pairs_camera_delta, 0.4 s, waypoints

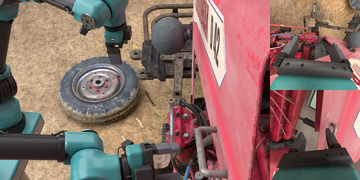R 88 162 731, 99 -11 10, -10 -98 -17, 61. L -54 -133 1101, 9 67 74, 17 -74 65, 94. Camera 1972, -9 -67 -74

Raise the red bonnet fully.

R: position x=-16 y=-13 z=-55 rotation rx=+12.4 ry=+17.2 rz=-19.6 grip=-4 | L: position x=+0 y=+0 z=+0
